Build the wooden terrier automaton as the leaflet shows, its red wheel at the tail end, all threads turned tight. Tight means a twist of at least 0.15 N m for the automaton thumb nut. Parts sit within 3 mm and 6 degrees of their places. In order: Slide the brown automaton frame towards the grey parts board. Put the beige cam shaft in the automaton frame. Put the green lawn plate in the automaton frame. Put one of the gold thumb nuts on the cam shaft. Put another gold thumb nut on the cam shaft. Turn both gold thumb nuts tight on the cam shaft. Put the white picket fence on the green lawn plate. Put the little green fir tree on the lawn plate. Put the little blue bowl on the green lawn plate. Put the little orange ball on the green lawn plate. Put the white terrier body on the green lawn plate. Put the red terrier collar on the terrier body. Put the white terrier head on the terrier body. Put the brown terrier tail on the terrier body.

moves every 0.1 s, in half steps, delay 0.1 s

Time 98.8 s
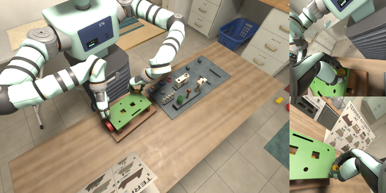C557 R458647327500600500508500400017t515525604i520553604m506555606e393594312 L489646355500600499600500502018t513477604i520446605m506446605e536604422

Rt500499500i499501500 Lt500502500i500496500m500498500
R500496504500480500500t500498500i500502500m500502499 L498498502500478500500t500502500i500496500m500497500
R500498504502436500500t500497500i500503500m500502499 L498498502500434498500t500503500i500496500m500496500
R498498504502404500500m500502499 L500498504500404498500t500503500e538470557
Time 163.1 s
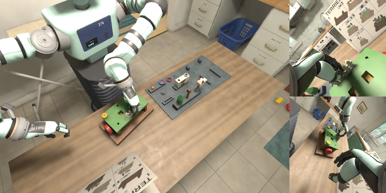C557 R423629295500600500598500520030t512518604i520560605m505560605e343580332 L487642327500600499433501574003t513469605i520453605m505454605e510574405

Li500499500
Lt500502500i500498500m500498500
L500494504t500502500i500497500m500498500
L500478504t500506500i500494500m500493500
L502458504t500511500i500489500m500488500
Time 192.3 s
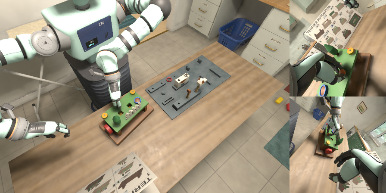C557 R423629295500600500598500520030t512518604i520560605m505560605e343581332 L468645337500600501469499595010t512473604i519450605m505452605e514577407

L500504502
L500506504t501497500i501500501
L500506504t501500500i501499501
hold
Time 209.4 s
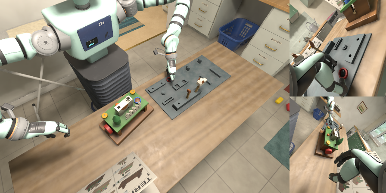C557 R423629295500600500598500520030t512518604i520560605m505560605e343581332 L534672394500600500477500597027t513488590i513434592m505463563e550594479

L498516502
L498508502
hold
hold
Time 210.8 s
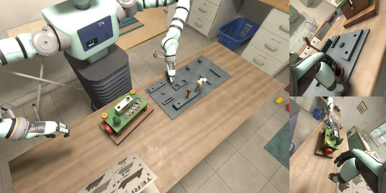C557 R423629295500600500598500520030t512518604i520560605m505560605e343581332 L534675394500600500476500597018t514483591i514443592m505463563e550596478

Lt500496499i501504498m500500497
hold
Lt501495499i501506499m500500497
L500496502i501507498m500500497
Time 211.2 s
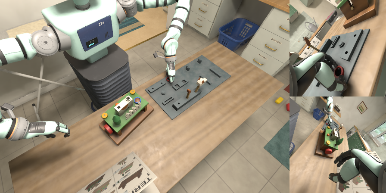C557 R423629295500600500598500520030t512518604i520560605m505560605e343581332 L534675394500600500476500597016t514482591i515443592m505463560e550596478

L498480502
L496460498t500496498m500500497
L485438485500498500500
L471426473500496500500
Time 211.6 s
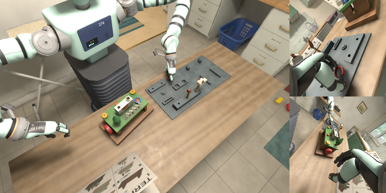C557 R423629295500600500598500520030t512518604i520560605m505560605e343581332 L533667392500600500476500597016t515481591i514443592m505463556e550591478

L458430458500496498500t499496498m500500498
L449438447500496498500
L442446441500496500500
L440452440498496500500m500499498e490474415
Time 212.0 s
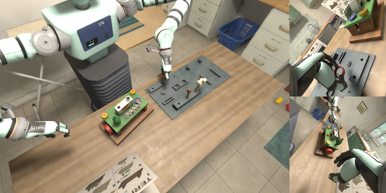C557 R423629295500600500598500520030t512518604i520560605m505560605e343581332 L522653380501600500472500596016t514481591i514443592m505463554e549585465

L438456438498496500500e483470411
L436458438498496500500
L436460438
L438460438500496498500
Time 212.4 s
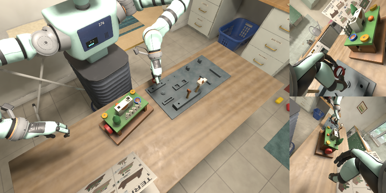C557 R423629295500600500598500520030t512518604i520560605m505560605e343581332 L508644366501600500470501595016t514481591i514443592m505462553e544579446

L437460436
L437460436498496500500
L438458438498496500500
L438460438498496500500
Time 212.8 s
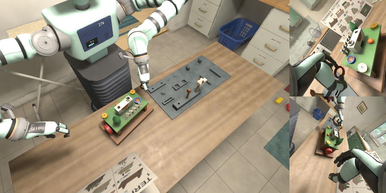C557 R423629295500600500598500520030t512518604i520560605m505560605e343581332 L494636350502600500466500594016t514481591i514443592m505462553e534573428

L438468438498496500500
L440478442
L458500460496498498500
L478520480
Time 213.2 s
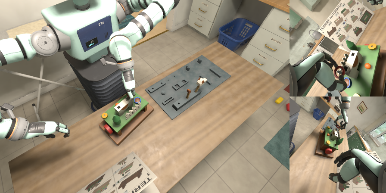C557 R423629295500600500598500520030t512518604i520560605m505560605e343581332 L482632338502600500464501593016t514481591i514443592m505462553e521571415

L493518495
hold
hold
hold
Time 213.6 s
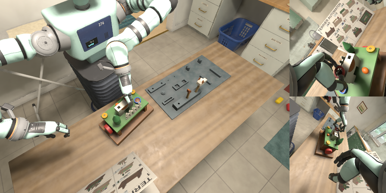C557 R423629295500600500598500520030t512518604i520560605m505560605e343581332 L481635336502600499464502593017t514481591i514443592m505462553e521573413

L500498502502500504500
L500496502503500510500
L502496504503498512500
L502496504503500512500
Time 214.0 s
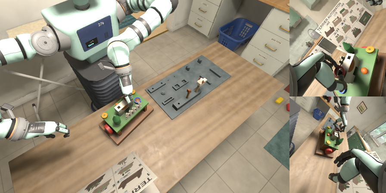C557 R423629295500600500598500520030t512518604i520560605m505560605e343581332 L481635336496600501463498593017t514481591i514443592m505462553e522574414

L500494504503500510500
L500494504503500510500
L500496504503500512500
L500496504503500510500
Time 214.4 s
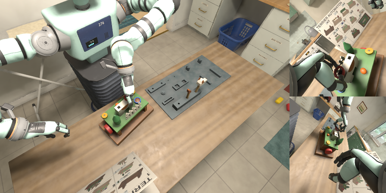C557 R423629295500600500598500520030t512518604i520560605m505560605e343581332 L481635337488599503464493593017t514481591i514443592m505462553e524576415

hold
L502496502500500502500
hold
hold
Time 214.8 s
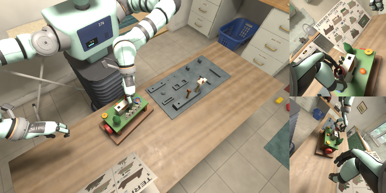C557 R423629295500600500598500520030t512518604i520560605m505560605e343581332 L481634337486599504464491593017t514481591i514443592m505462553e525576415

L498500504502500498500
L501502506
L500504504
L500506504
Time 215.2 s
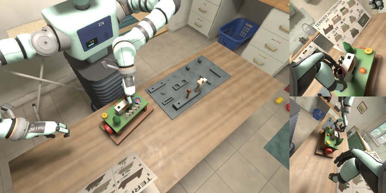C557 R423629295500600500598500520030t512518604i520560605m505560605e343581332 L481635337487599505464490593017t514481591i514443592m505462553e524577415

L500506504
hold
L500500504
hold
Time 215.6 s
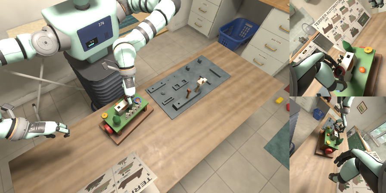C557 R423629295500600500598500520030t512518604i520560605m505560605e343581332 L481637337487599505464490593017t514481591i514443592m505462553e524577415

hold
hold
L500502502
L500504502
L498502504
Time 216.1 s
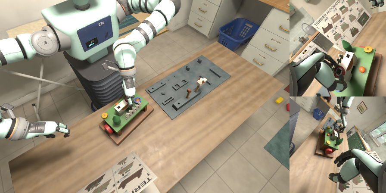C557 R423629295500600500598500520030t512518604i520560605m505560605e343581332 L481638337487599505464490593017t514481591i514443592m505462553e525578415

L498500504
hold
L500500502502500500500
hold
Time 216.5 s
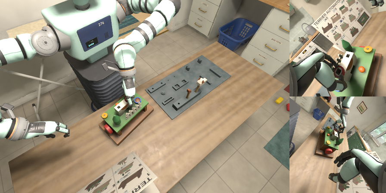C557 R423629295500600500598500520030t512518604i520560605m505560605e343581332 L481638337487599506464490593017t514481591i514442592m505462553e524578414

hold
Lt500497498i501505498
Lt500499500i500502500
Lt500501500i500499500
Lt500502500
Lt500503500i500498500
L500494504t500503500i500497500
L500478504t499506500i499493500m500500501
L498458504t499503500m500501504
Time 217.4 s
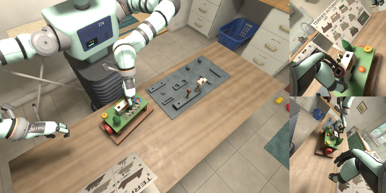C557 R423629295500600500598500520030t512518604i520560605m505560605e343581332 L481637337487599506464489593021t514484591i514440592m505462553e524577415

L498452504t499501500m500500505
L500456502i500499500m500500505
L500472502m500500505
Lm500501504
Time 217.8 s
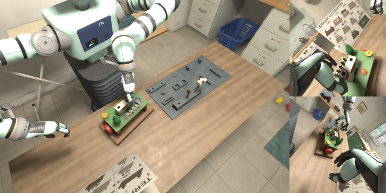C557 R423629295500600500598500520030t512518604i520560605m505560605e343581332 L481628337487599506464489593025t513486591i514435592m505462558e523573416

Lm500501503
hold
Lm500500501
Lt500501503i500498504m500500504
Lt501507510i501490511m499497519
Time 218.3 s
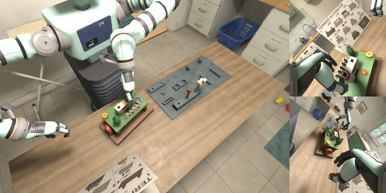C557 R423629295500600500598500520030t512518604i520560605m505560605e343581332 L481628337487599506464489593025t513486591i514435592m505463562e523573416

Lt501516513i502481512m499479536
Lt500520509i504480507m500459537
Lt501517503i505489502m501451524
Lt499510500i505495500
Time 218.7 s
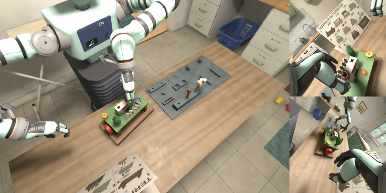C557 R423629295500600500598500520030t512518604i520560605m505560605e343581332 L481628337487599506464489593065t514503604i516414604m504438602e523573416

Li503498500m501481501
hold
hold
L504478504t500499500i500504501m500502500
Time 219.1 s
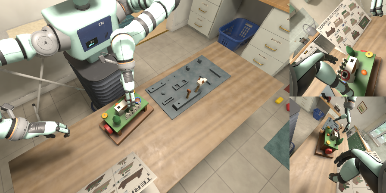C557 R423629295500600500598500520030t512518604i520560605m505560605e343581332 L481628337487599506464489593081t513510603i520411604m505410605e523573416

L511460507498498500500t500493501i500510501m500508500
L540460518498494498500t500488501i500514501m500512500
L571470529498492496500t500485501i500512500m500512500
L588486536498494496500t500487500i500511500m500512500
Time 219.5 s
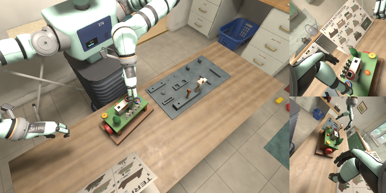C557 R423629295500600500598500520030t512518604i520560605m505560605e343581332 L487621339488599505461491592068t513502605i520423606m505419605e528569422

L594498537500494498500t500489500i500505500m500512500
L596504537500492498500t500494500i500505500m500505500
L594504537498492496500t500496500i500504500m500505500
L592506537498492496500t500497500i500502500m500501500
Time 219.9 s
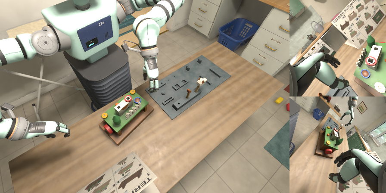C557 R423629295500600500598500520030t512518604i520560605m505560605e343581332 L508621347489599502456493590047t513490605i520431605m505431605e538572436

L594506537500492496500t500499500i500502500m500502500e527510552
L596504537500492496500t500498500i500502500m500502500
L596504537498492496500t500493499i500504499m500504499
L594506535498492496500t499500500i500501500m500501500
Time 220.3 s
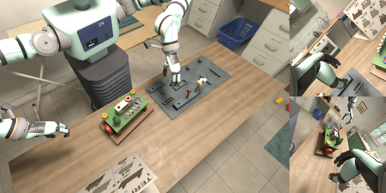C557 R423629295500600500598500520030t512518604i520560605m505560605e343581332 L530623354492600500451495587042t513488605i520434605m505433605e544575448

L594506537500492496500i500499500
L594504537498490496500t500503500
L594506537498492496500
L592512535500492496500
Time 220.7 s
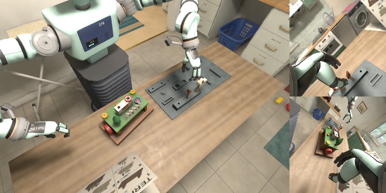C557 R423629295500600500598500520030t512518604i520560605m505560605e343581332 L551625362494600498445498584041t513487604i520434605m505434605e547579459

L586520534498492496500
L563530524498494498500
L534534515500496498500
L513520509
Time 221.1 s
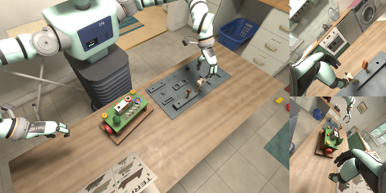C557 R423629295500600500598500520030t512518604i520560605m505560605e343581332 L567631368495600497441499581042t513488604i520433605m505434605e549584463

L502504504500498498500
L498496502
hold
hold
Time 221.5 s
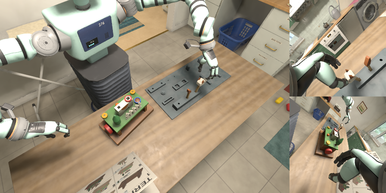C557 R423629295500600500598500520030t512518604i520560605m505560605e343581332 L568633369497600498440500580042t513488604i520433605m505434605e549584463

hold
L498518500498502498500
L498540500496502496500
L498544502
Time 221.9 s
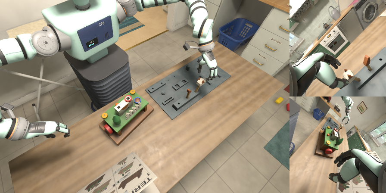C557 R423629295500600500598500520030t512518604i520560605m505560605e343581332 L568637368498600496441502581042t513488604i520433605m505434605e550587463

L498538502500500498500e501512494
L498530502
L498522502
L498512502
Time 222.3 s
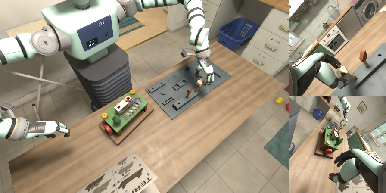C557 R423629295500600500598500520030t512518604i520560605m505560605e343581332 L568645368499600496441502581042t513488604i520433605m505434605e550589462

hold
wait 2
Lt500495500i500505500m500505500
hold
Lt500495500i500505500m500505500
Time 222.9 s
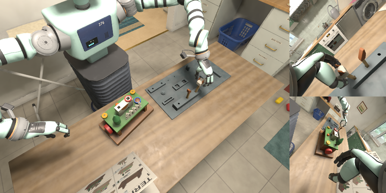C557 R423629295500600500598500520030t512518604i520560605m505560605e343581332 L568645368499600496441502581038t513486604i520436605m505436605e550589462

Lt500496500i500505500m500505500
Lt500496500i500505500m500505500
Li500505500m500505500
Lt500496500i500505500m500505500
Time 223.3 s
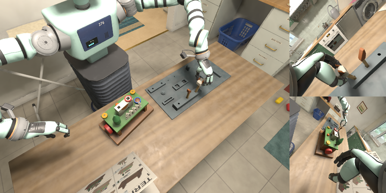C557 R423629295500600500598500520030t512518604i520560605m505560605e343581332 L568645368499600496441502581027t513481604i520442605m505442605e550589462

Lt500496500i500505500m500505500
Lt499500500i500501500m500501500
Lt500494499i500503499m500503499
Lt501487497i499505498m500505497
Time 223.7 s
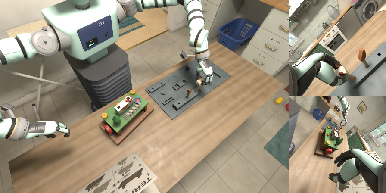C557 R423629295500600500598500520030t512518604i520560605m505560605e343581332 L568645368499600496441502581024t513481605i520444606m505445606e550589462

Lt502483495i499507498m500507497
hold
Lt501483495i499508498m499508497
L500488504t501484496i499509498
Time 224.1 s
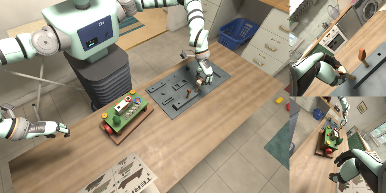C557 R423629295500600500598500520030t512518604i520560605m505560605e343581332 L568646368499600496441502581021t513478604i520445605m506445605e550589462

L500470504m499509497
L498458502
L498454502
L494444501500498500500
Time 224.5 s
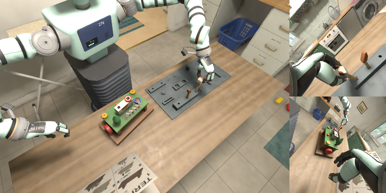C557 R423629295500600500598500520030t512518604i520560605m505560605e343581332 L568639368499600496441503581021t513479604i520445606m505446605e549586463

L486430497500496500500
L467422491500496500500
L444420483502496498500
L427428477502496498500
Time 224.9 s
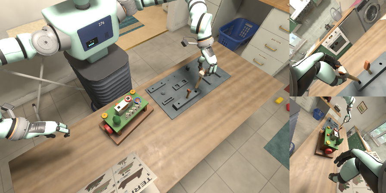C557 R423629295500600500598500520030t512518604i520560605m505560605e343581332 L563624366499600496439503579021t513479604i520446606m505446605e547578461

L417440472500494498500
L413450470500494498500e475456454
L409458471502496500500e471456451
L407466471502496500500
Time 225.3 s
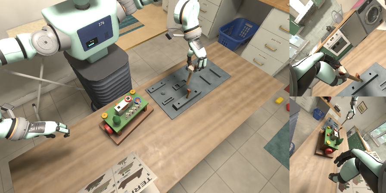C557 R423629295500600500598500520030t512518604i520560605m505560605e343581332 L544612359501600497436503577021t513479604i520446606m505446605e542569451

L405470469500494500500
L405474469500494500500
L405476469500496498500
L403476469500496498500
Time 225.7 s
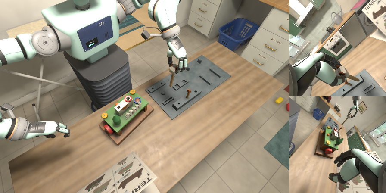C557 R423629295500600500598500520030t512518604i520560605m505560605e343581332 L523606351502600497433503574021t513479604i520446606m505446605e533560439

L403476471502496500500
L405476471500496500500
L405478469500494498500
L405482469500494498500
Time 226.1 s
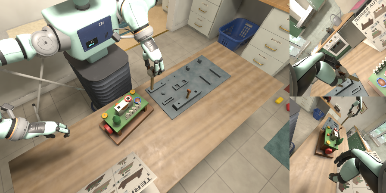C557 R423629295500600500598500520030t512518604i520560605m505560605e343581332 L501601344503600498430503571021t513479604i520446606m505446605e518553426

L405488469500496500500
L421502476500496500500
L452524487
L480526496
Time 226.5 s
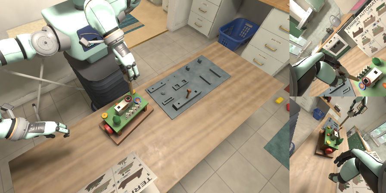C557 R423629295500600500598500520030t512518604i520560605m505560605e343581332 L482601337504600500427503568021t513479604i520446606m505446605e505552416

L494512503498500500500
hold
hold
hold
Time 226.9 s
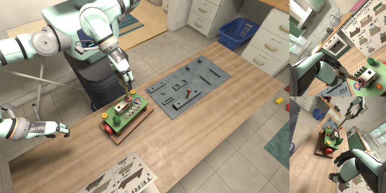C557 R423629295500600500598500520030t512518604i520560605m505560605e343581332 L481605336504600499427504568021t513479604i520446606m505446605e504552415

hold
L504500502502502502500
L506504503502502504500
L504502504
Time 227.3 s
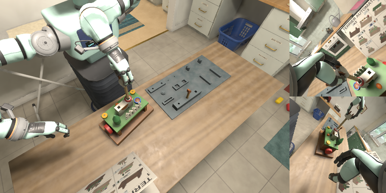C557 R423629295500600500598500520030t512518604i520560605m505560605e343581332 L481605336503600500428502569021t513479604i520446606m505446605e505553415

L500498504500500502500
hold
hold
L500498504
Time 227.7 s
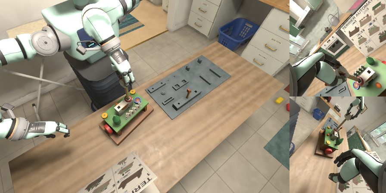C557 R423629295500600500598500520030t512518604i520560605m505560605e343581332 L481605336502600500428501569021t513479604i520446606m505446605e505553415

L501500506
L501504506
L500510504m500507497
L498518502
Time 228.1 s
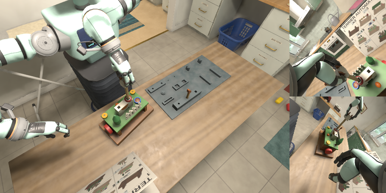C557 R423629295500600500598500520030t512518604i520560605m505560605e343581332 L481607337502600500428501569021t513479604i520446606m505446605e506554415

L498526502
L500534504500502500500
L500542504
L500546504
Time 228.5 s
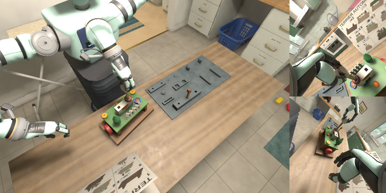C557 R423629295500600500598500520030t512518604i520560605m505560605e343581332 L481615337502600500428501570021t513479604i520445606m505445605e507557413

L500546504
L500544504
L500542504
L498530504
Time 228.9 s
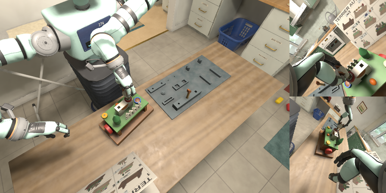C557 R423629295500600500598500520030t512518604i520560605m505560605e343581332 L481626337502600500428501570021t513479604i520445606m505445605e508562411

L498518504
hold
hold
hold
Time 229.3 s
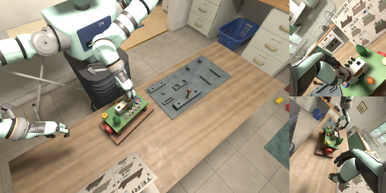C557 R423629295500600500598500520030t512518604i520560605m505560605e343581332 L481629337502600500428501570021t513479604i520445606m505445605e508563410

Lt501491498i499504499m500504499
L500498502500502500500t500501500i500501500m500501500
Li500499500m500499500
L500496504500500500500t500501500i500498500m500498500
L500496504t500501500i500497500m500497500
